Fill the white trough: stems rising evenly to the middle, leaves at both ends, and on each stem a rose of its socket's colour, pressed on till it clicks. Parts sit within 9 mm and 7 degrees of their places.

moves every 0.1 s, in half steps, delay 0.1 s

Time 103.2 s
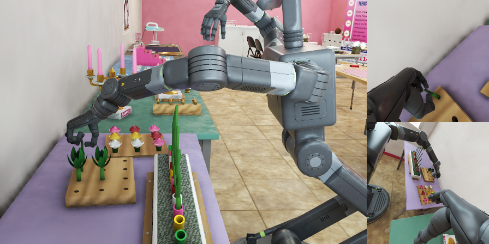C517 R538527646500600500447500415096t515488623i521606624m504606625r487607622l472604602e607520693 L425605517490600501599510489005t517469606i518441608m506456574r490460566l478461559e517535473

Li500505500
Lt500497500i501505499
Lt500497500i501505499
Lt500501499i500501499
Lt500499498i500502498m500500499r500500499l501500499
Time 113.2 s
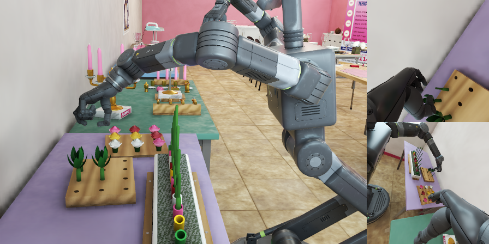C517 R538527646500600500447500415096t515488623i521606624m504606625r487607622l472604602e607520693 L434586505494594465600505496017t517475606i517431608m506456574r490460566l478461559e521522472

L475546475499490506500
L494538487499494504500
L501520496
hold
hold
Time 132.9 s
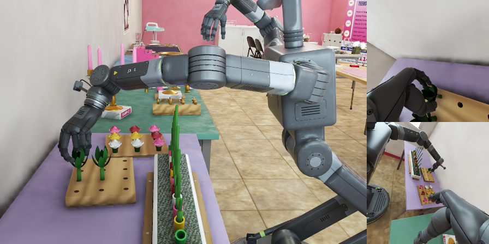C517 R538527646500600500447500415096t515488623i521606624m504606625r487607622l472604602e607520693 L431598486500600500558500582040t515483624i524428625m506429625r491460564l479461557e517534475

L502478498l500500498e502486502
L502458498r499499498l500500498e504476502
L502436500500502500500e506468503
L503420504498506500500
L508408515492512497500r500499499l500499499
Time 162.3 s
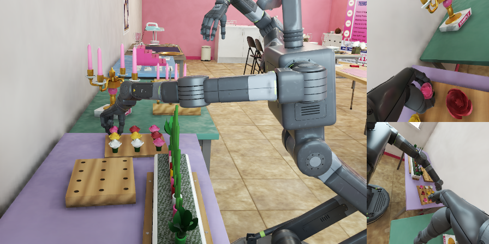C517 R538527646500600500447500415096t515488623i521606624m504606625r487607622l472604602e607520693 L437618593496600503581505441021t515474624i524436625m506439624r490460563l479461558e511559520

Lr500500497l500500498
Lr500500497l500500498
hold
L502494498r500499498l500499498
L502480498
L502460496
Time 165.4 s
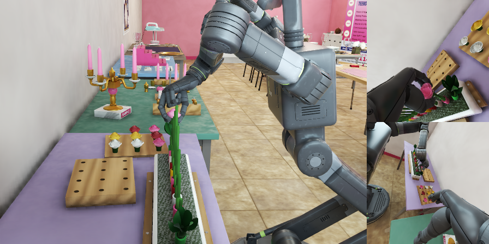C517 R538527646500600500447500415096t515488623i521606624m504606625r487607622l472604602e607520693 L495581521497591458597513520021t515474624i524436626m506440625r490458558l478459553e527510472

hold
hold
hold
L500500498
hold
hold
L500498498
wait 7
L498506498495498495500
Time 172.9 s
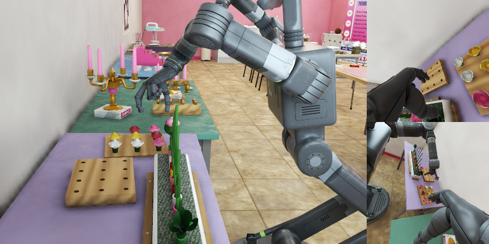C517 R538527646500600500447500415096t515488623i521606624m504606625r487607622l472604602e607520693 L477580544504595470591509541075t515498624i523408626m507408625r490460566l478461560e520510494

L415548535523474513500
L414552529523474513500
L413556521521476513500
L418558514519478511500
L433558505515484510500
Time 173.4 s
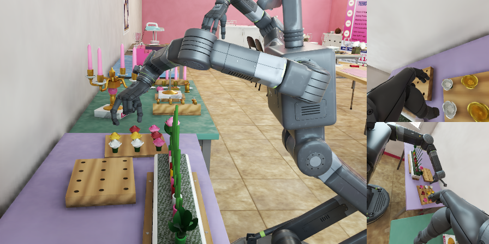C517 R538527646500600500447500415096t515488623i521606624m504606625r487607622l472604602e607520693 L454594554500599490578507563075t515498624i523408626m507408625r490460566l479461560e512526506

L450554500511488507500
L472544496e495532520
L490534497503498504500
L498518498502498502500
hold
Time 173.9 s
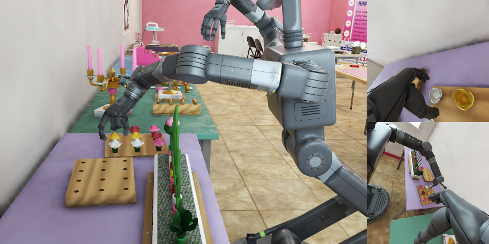C517 R538527646500600500447500415096t515488623i521606624m504606625r487607622l472604602e607520693 L444607554496600497572505569075t515498624i523408626m507408625r490460566l478461560e510538512

L502498498
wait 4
L502496496
hold
hold
hold
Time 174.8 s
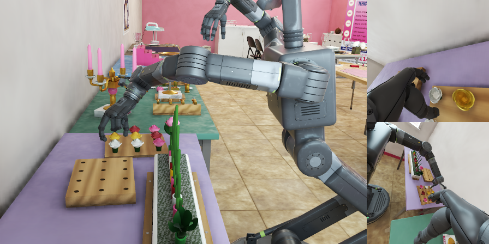C517 R538527646500600500447500415096t515488623i521606624m504606625r487607622l472604602e607520693 L444607554497600496572505569075t515498624i523408626m507408625r490460566l478461560e510538512

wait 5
L502512498t500494500i500504500m500505500
L502528500t500489500i500509500m500511500
L500540500t500488500i500511500m500512500
L500542500t500488500i500511500m500512500
L502534500t500490500i500511500m500512500
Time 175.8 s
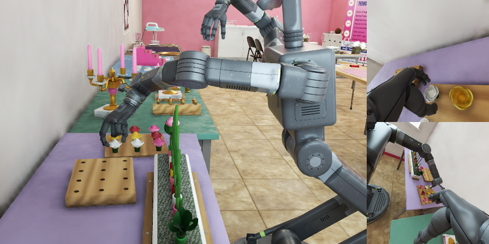C517 R538527646500600500447500415096t515488623i521606624m504606625r487607622l472604602e607520693 L444614554497600496572505569053t515487624i523418626m506420625r490460566l478461560e510542513

L502524498t500491500i500512500m500512500
L500510498498500502500t500491500i500513500m500512500
L502502498t500491500i500513500m500511500
L502498498t500490500i500507500m500505500
Lt500499499i500503499
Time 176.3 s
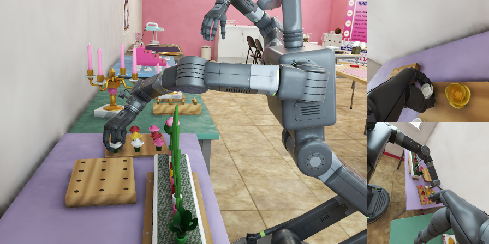C517 R538527646500600500447500415096t515488623i521606624m504606625r487607622l472604602e607520693 L444618555496600495572506569020t515473625i524437626m507438626r490460566l478461560e510546514

Lt501496498i500503498m500503498r500500498l500500498
Lr500500497l501500497
Lt501495499i500503500m500504499r500500497
Li499503500r500500497l501499497
Lt500497500r500500497
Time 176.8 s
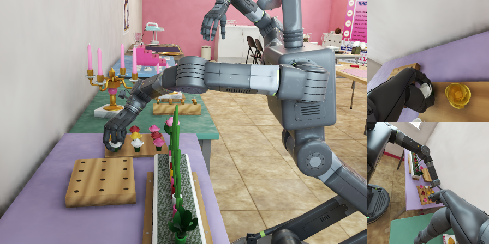C517 R538527646500600500447500415096t515488623i521606624m504606625r487607622l472604602e607520693 L444619554496600495572506569015t515470623i524440625m507440625r490460563l479461557e510546514

Lr500500497l500500498
Lt500496499i500503499r500499497l500500498
L502494498t500495499m499503499
L502480498r500499498l500499498
L502460498e502470498
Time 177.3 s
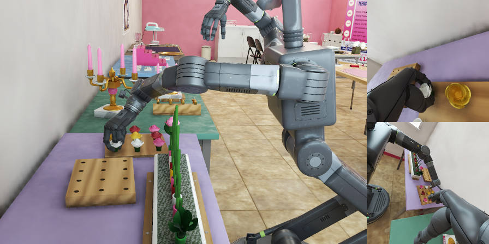C517 R538527646500600500447500415096t515488623i521606624m504606625r487607622l472604602e607520693 L444618554496600495572506569014t515470623i524441625m506441625r490459559l479460554e510546514

L505438495500502500500
L511424491498504498500r500499499
L527416479494508497500
L545414465490510497500
L559422453488512498500e516430440
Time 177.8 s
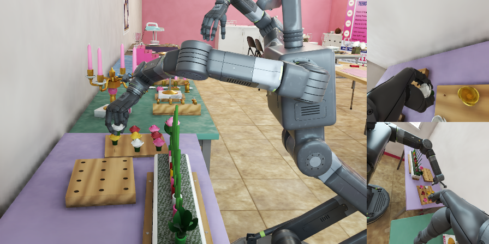C517 R538527646500600500447500415096t515488623i521606624m504606625r487607622l472604602e607520693 L448600551497600492575507566014t515470623i524442625m506441625r490458558l478459552e511534509

L567432446488514496500e521434434
Re500504502 L574438441488514496500e527438431
L576444441486514496500e531444431
L576444439484514496500e535448436
L579448438484516496500t499496499e538452436
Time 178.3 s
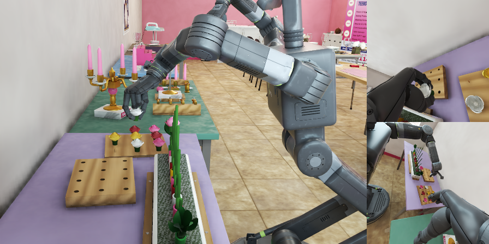C517 R538527646500600500447500415096t515488623i521606624m504606625r487607622l472604602e607520693 L466583537497598481583513554014t515470623i524442625m506441625r490458557l478459552e517517491

L579448438486516496500
L577450437487514494500
L575454435487512494500
L570458439488510496500
L562468443492508497500e547480446
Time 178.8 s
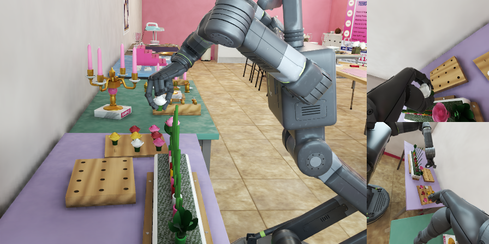C517 R538527646500600500447500415096t515488623i521606624m504606625r487607622l472604602e607520693 L486570520497595470590516541014t514470623i524442624m506441625r490458557l478459552e529507473

L551480452494506497500
L533500464496504498500
L518518472
L507530481
L502530486498500500500
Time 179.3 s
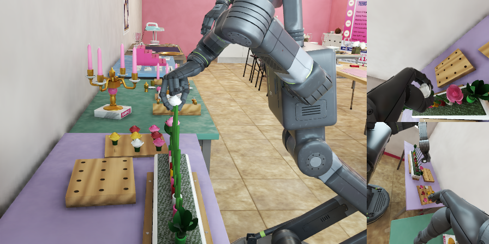C517 R538527646500600500447500415096t515488623i521606624m504606625r487607622l472604602e607520693 L496569510496594467591517537014t514470623i524442624m506441625r490458557l478459552e537505461

L501518492
L501506496
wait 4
L500500498
hold
hold
hold
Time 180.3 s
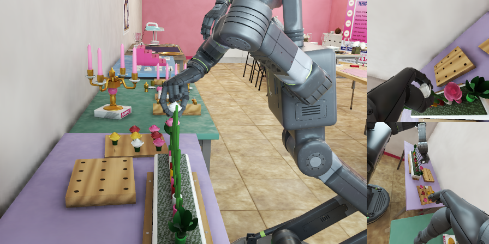C517 R538527646500600500447500415096t515488623i521606624m504606625r487607622l472604602e607520693 L496573509496594466592517537014t514470623i524442624m506441625r490458557l478459552e536507460

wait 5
L501504496505502505500
L503508494511502507500
L505510493513502510500
L503510494511504509500
L503508494
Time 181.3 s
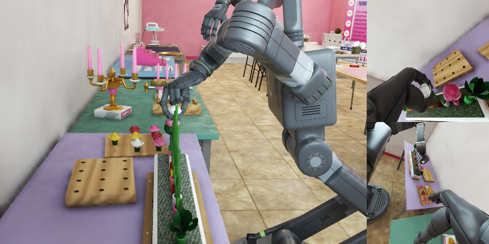C517 R538527646500600500447500415096t515488623i521606624m504606625r487607622l472604602e607520693 L496575508490596473591520536014t514470623i524442624m506441625r490458557l478459552e538510457

L501506496502500502500
L501506496
L501506496
L501506496
L501506496
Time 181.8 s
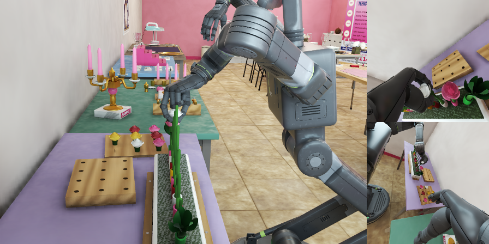C517 R538527646500600500447500415096t515488623i521606624m504606625r487607622l472604602e607520693 L496577508489596474591521536013t514469623i523442624m506441625r490458557l478459552e538512455

L502504496
hold
L500500498t500497500i499503500m501502500
hold
hold
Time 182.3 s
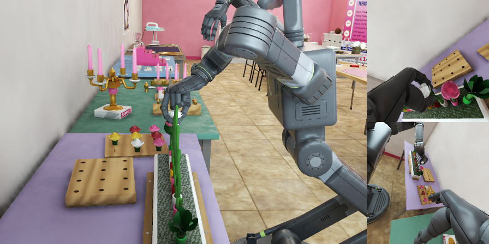C517 R538527646500600500447500415096t515488623i521606624m504606625r487607622l472604602e607520693 L496577508489596474591521536013t514470624i523443625m507441625r490458557l478459552e538512455

hold
L500496500e503490504
L502490502
L500486502
L500486502
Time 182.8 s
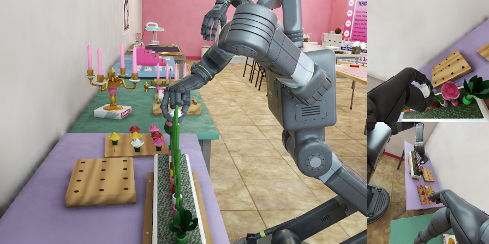C517 R538527646500600500447500415096t515488623i521606624m504606625r487607622l472604602e607520693 L496576508489596474591521536013t514470624i523443625m507441625r490458557l478459552e539511455

hold
hold
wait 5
Lt501495499i500502499
L500498500496500499500
L500498500490500497500
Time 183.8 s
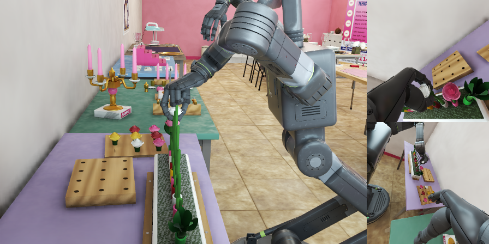C517 R538527646500600500447500415096t515488623i521606624m504606625r487607622l472604602e607520693 L496575508489596474591521536013t514470624i523443625m507441625r490458557l478459552e539510456

L500498502483498494500
L498500502479498493500
L498500504479498493500
L498500502483498494500
L500500500486498496500
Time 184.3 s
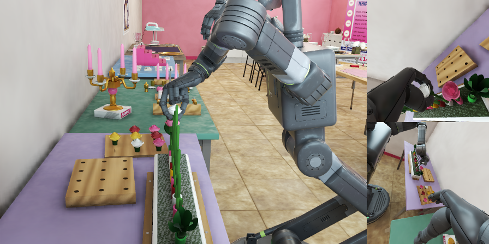C517 R538527646500600500447500415096t515488623i521606624m504606625r487607622l472604602e607520693 L496575509494591458592521534012t514470624i523443625m507441625r490458557l478459552e534507464

hold
hold
hold
hold
hold
hold
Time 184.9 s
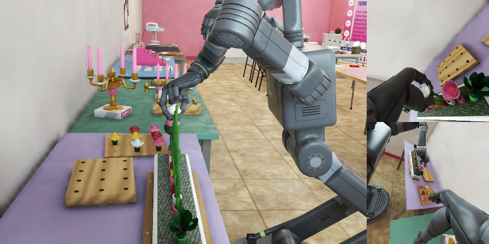C517 R538527646500600500447500415096t515488623i521606624m504606625r487607622l472604602e607520693 L496575509496589454592522534012t514470624i523443625m507441625r490458557l478459552e532506467

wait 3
L500502498500500498500
L498506498
L499508496
L499506496
L501506496
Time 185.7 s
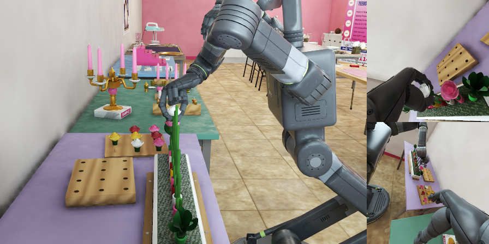C517 R538527646500600500447500415096t515488623i521606624m504606625r487607622l472604602e607520693 L496576509496589454592521534012t514470624i523443625m507441625r490458557l478459552e532507467

L501506496
L501506494
L501506494
hold
hold
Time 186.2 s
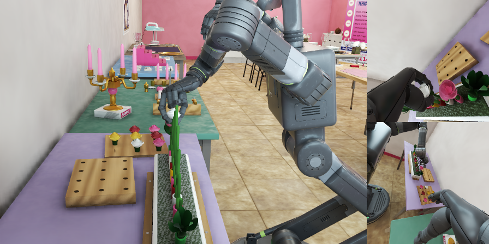C517 R538527646500600500447500415096t515488623i521606624m504606625r487607622l472604602e607520693 L495578508496589454592521534012t514470624i523443625m507441625r490458557l478459552e531508467

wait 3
L502504496t501498500i500501500
L503508494t499500500i500501500m500501500
Lt500501500i500499500m500499500
Lt500501500i500498500m500498500
L500500498t500502500i500497500m500497500
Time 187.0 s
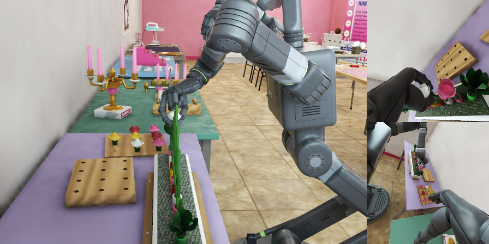C517 R538527646500600500447500415096t515488623i521606624m504606625r487607622l472604602e607520693 L496579508496589454592521533014t514471624i524443625m507441626r490458557l478459552e531509466

L500498498t500503500i500497500m500497500
L500488500504498499500t500509500i500489500m500489500r500501502l500501502
L499474504509498495500t501513500i500483501m500484500r500501504l500501504
L499462508513498494500t501517501i500480501m500482500l500501503e520484486
L499458510515498492500t501511500i500487500e522482487
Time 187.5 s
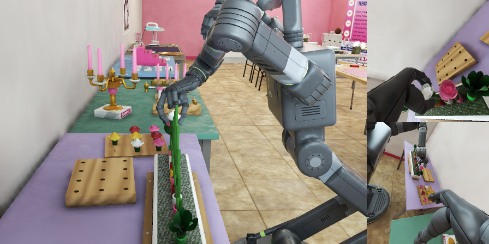C517 R538527646500600500447500415096t515488623i521606624m504606625r487607622l472604602e607520693 L496577508498590457592518535035t514480624i524430625m507429626r490459560l478460554e532508465

L499462508513498492500t500504500r500500502l500500502
L499472504511498495500
L500484502506498497500r500500502
Lr500500502l501500502
hold
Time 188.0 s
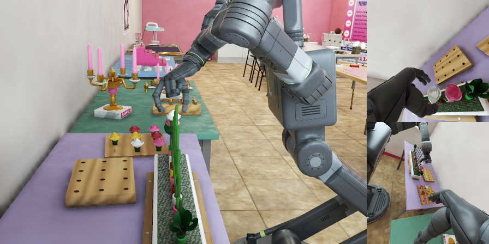C517 R538527646500600500447500415096t515488623i521606624m504606625r487607622l472604602e607520693 L495569511504594467592510538057t515489624i524418625m507417626r490459563l478460557e536506462

Lr500500502
hold
Lr500501501
Lt500497500i500503500m499503500
Lt500492500i500509500m499509500
Lt500488500i500512500m500512500
Lt500489500i500512500m500512500
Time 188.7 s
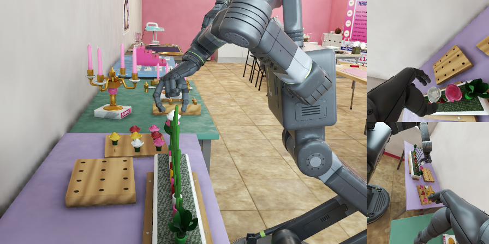C517 R538527646500600500447500415096t515488623i521606624m504606625r487607622l472604602e607520693 L495569511504594467592509538050t515486625i524421625m506421626r490460566l479461559e536506462

Lt500490500i500512500m500512500
Lt500491500i500505500m500506500
Lt500496500i500504500m500504500
Li500501500
Lt500496499i500504500m500504499
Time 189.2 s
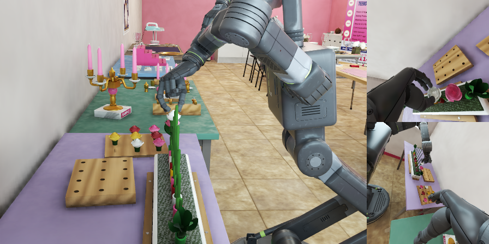C517 R538527646500600500447500415096t515488623i521606624m504606625r487607622l472604602e607520693 L495569511504594466592509538020t515471625i524436625m506436626r490460566l479461559e536506462

Lt500498500i500501500m500501500
L502498498500500502500
L504502501498500504500m500499500
L506508503497502506500
L504512501
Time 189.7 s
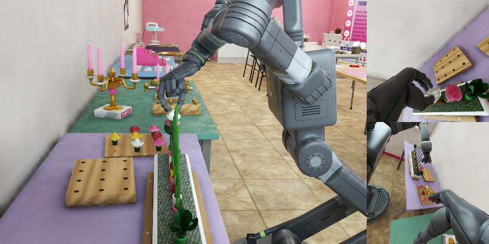C517 R538527646500600500447500415096t515488623i521606624m504606625r487607622l472604602e607520693 L496569511503594466592511538017t515469625i524438625m506438626r490460566l479461559e536505463

L503512494
L503514492
L501516492
L501514492
Lt500498499
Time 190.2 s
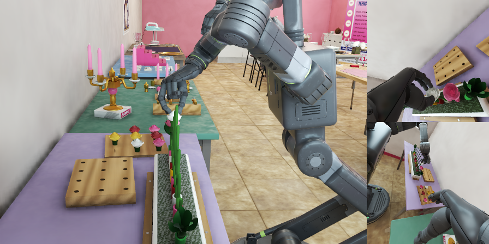C517 R538527646500600500447500415096t515488623i521606624m504606625r487607622l472604602e607520693 L496571511500594465592513537018t515470625i524438625m506436625r490460566l479461559e535506463

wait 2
Li500501500m500501500
Lt501494499i500503499m500502500r500500499
Lt501493498i499504499m500503499r500500497l500500498
hold
L501508494t501494499i500501500
L500492500t500502501i500494501m500496501
L501474510t500518502i501480502m500483502r500500502l500500501
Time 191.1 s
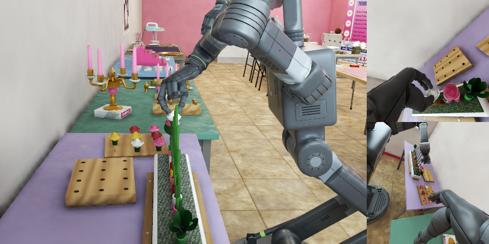C517 R538527646500600500447500415096t515488623i521606624m504606625r487607622l472604602e607520693 L496571511501594465592513537017t515469624i523439625m506435625r490460563l479460557e535506463

L496462530500506498500t500528501i500473501m500475501l500500502
L492464547502512498500t500525500i500477499m500479500e496478530
L487480569506520497500m500489499r500500501e487484539
L481496586510528497500e476496543
L480512590513532496500e470508543
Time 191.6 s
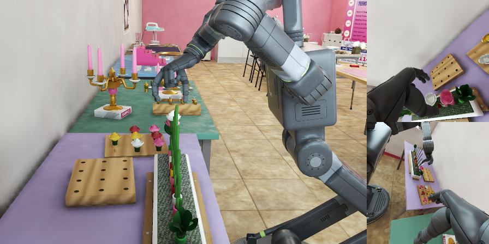C517 R538527646500600500447500415096t515488623i521606624m504606625r487607622l472604602e607520693 L494564524499595468596510527074t515498625i524409626m506409626r491460565l478461559e534502469

L479524586513534496500e469518534
L480530580512536498500e470524528
L482534574512536498500e473526523
L483536570515536496500
L483540568515536496500
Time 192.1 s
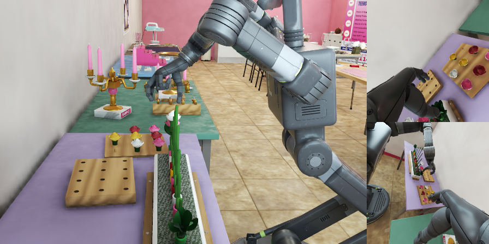C517 R538527646500600500447500415096t515488623i521606624m504606625r487607622l472604602e607520693 L488572547494598479600505496075t515499625i524408625m506408626r491460565l478461559e526506478

L483544566514536498500
L484548564512536498500
L484552562513536496500e476542517
L484558564513536496500
L484566564512536498500
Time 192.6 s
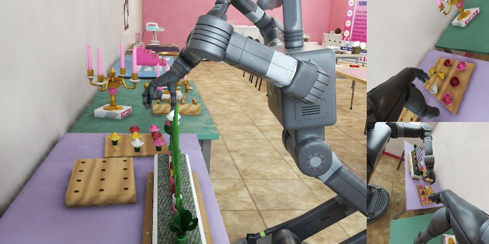C517 R538527646500600500447500415096t515488623i521606624m504606625r487607622l472604602e607520693 L483585566494599492593503464075t515499625i524408625m506408626r491460566l478461559e519517483

L484574562512534498500
L485574553512528498500
L489568539510522497500e483552520
L495554520506514499500
L499540506
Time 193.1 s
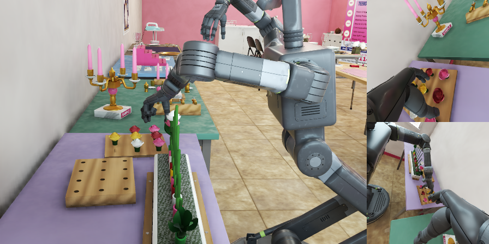C517 R538527646500600500447500415096t515488623i521606624m504606625r487607622l472604602e607520693 L479603581496600502581504442075t515499625i524408625m506408626r491460566l478461559e513532489

L500520500
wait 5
L502498498
hold
hold
hold
L502512498i500502500m500502500
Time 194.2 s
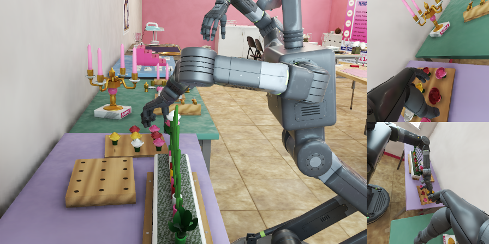C517 R538527646500600500447500415096t515488623i521606624m504606625r487607622l472604602e607520693 L479607581496600503581505441075t515499625i524408625m506408626r491460566l478461559e512536490

L502528496t500494500i500508500m500508500
L501540496502502498500t500490500i500512500m500512500
L501542496t500490500i500512500m500512500
L500534498t500491500i500512500m500512500
L502522498t500491500i500512500m500512500e499510506
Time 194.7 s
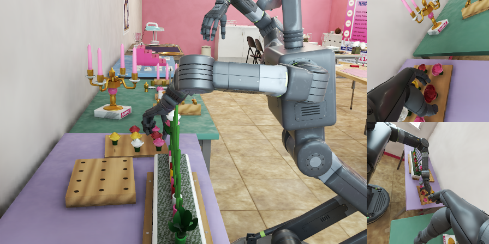C517 R538527646500600500447500415096t515488623i521606624m504606625r487607622l472604602e607520693 L479615581497600504580505440055t515490625i524420625m506420626r491460566l478461559e511542490

L502510498t500491500i500512500m500513500
L502502498t500490500i500512500m500513500
Lt500488500i500506500m500506500
Lt500488500i500505500m500504500
Lt501498499i499503499m500502499
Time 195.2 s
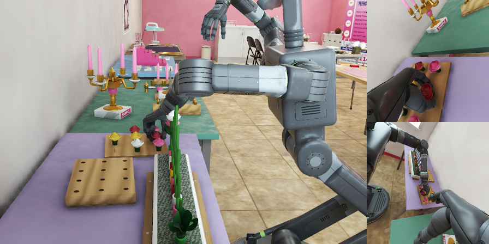C517 R538527646500600500447500415096t515488623i521606624m504606625r487607622l472604602e607520693 L479619581497600504580505441023t514475625i524437626m506438626r491460566l478461559e511544490

Lt502496498i499507498m500503498r500499498l500500498
Lr500500497
Lt501491498i499507498m500504499l501500497
Li499506499r500500497
Lr500500497l501499498
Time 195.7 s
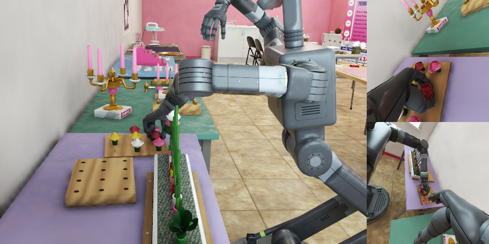C517 R538527646500600500447500415096t515488623i521606624m504606625r487607622l472604602e607520693 L479619581497600504580505441020t515475624i524439625m506441624r491460563l479460557e511544490

Ll500500498
L502494498r499499497l500500498
L502480498
L501462496
L501448490500498500500r500499499l500499499
